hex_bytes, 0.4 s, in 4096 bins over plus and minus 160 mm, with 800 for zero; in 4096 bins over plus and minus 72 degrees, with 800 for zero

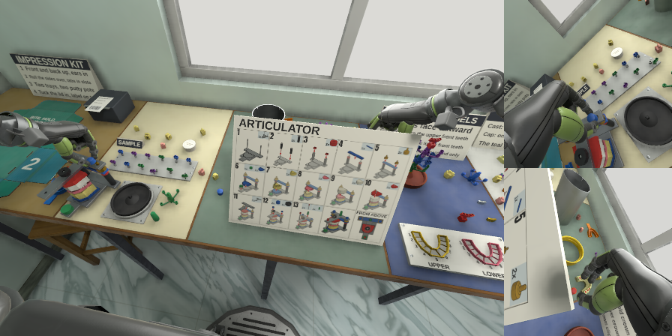R 348 418 433, 0 100 0, -67 0 74, 23, tips 15 28 124, 24 66 125, 6 66 125, -10 40 66, -22 40 59. L -419 425 382, 1 100 -1, -30 -1 -95, 4, tips 17 -34 124, 16 -60 126, 7 -45 63, -10 -43 56, -22 -42 51. Base. Camera 559, 0 77 64, 100 0 0

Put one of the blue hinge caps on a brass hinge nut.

800800800800800800C108008008008008008008008008008008008008008008007FC80281D800800800FFF800800800800800800800800800800800800800800800800800800
